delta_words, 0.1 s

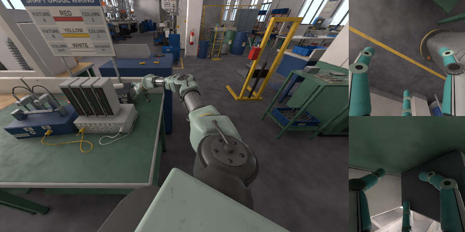R -290 439 782, -61 62 49, -79 -42 -44, 91, tips 0 -60 147, 36 17 147, -53 29 146. L -506 293 -205, 0 100 0, 50 0 87, 142, tips 0 82 147, 71 -41 147, -71 -41 147. Base. Head -60 40. Camera 493, 0 64 76, 100 0 0

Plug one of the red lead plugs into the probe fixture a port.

R left 51 up 2 near 4 cw 1 tipleft 2 open 32t500501500i526541494m500508500 L left 2 down 1 tipaway 0 B500500500
